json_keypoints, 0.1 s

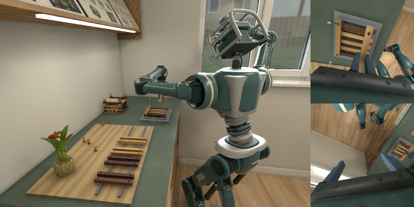R 302 -183 457, 0 0 -100, 0 100 0, 110. L 490 181 157, 0 1 -100, -62 -79 0, 15. Base. Camera -574 776 550, 84 -43 -34, -46 -89 -2
{"right": {"points": [301.7, -182.5, 577.5, 301.7, -247.6, 457.5, 301.7, -117.6, 457.5]}, "left": {"points": [489.5, 180.6, 277.4, 478.9, 167.5, 157.3, 500.5, 195.0, 157.5]}, "base": [0.0, 0.0, 0.000]}

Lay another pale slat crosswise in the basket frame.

{"left": {"points": [487.3, 177.3, 276.4, 481.2, 170.1, 156.4, 493.5, 185.8, 156.5]}, "base": [-0.1, 0.0, 0.000]}
